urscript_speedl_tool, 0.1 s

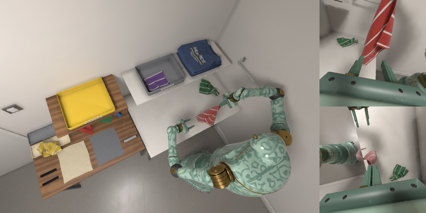R 558 1125 516, -25 97 3, -46 -15 88, 2. L 364 1325 425, 84 31 44, 46 0 -89, 51. Base. Camera 2344, 7 92 39, 100 -7 0

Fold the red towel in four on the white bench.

speedl(in_tool([0.000, 0.000, 0.000, 0.00, 0.00, 0.00]), a=5) # right
rq_move(248) # right
speedl(in_tool([0.000, 0.000, 0.000, 0.00, 0.00, 0.00]), a=5) # left
rq_move(136) # left
set_base([0.000, 0.000, 0.00])
